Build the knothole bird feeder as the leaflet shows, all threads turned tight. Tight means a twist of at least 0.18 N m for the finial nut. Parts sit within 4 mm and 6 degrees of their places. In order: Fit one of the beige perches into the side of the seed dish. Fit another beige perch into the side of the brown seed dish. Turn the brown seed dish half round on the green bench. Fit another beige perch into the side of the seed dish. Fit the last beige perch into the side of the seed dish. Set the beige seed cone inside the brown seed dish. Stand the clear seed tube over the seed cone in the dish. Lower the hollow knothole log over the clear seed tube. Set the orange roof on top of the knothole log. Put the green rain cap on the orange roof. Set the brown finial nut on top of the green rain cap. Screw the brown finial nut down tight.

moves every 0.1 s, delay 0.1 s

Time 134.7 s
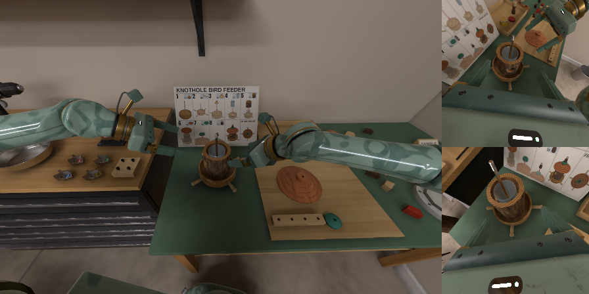C544 R523593335448570549569500572096e614549273 L469575335578556529535500406100e370540275

R555505486499514499492
R555509487498520499500
R556511488498524499495
R556514488498525499500
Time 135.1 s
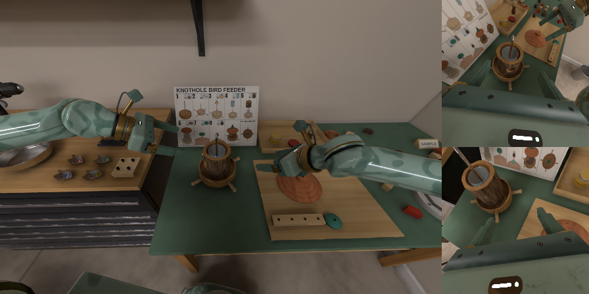C544 R542595330460571558583501556083e624549261 L469575335578556529535500406100e370540275

R557517489498525499500
R556520490498525499500
R553523492498525499500
R549527495498525499500
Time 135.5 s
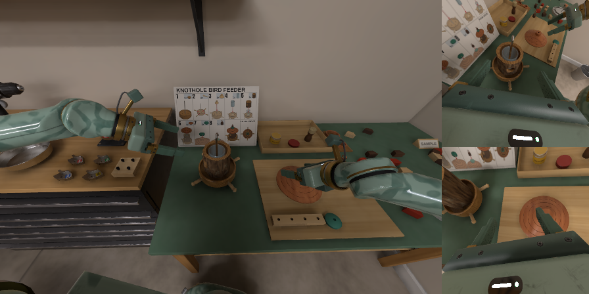C544 R568604325486573567598501520083e632552245 L469575335578556529535500406100e370540275

R542530498498523500500
R528528501498518500500
R516522503499513499500
R506512503
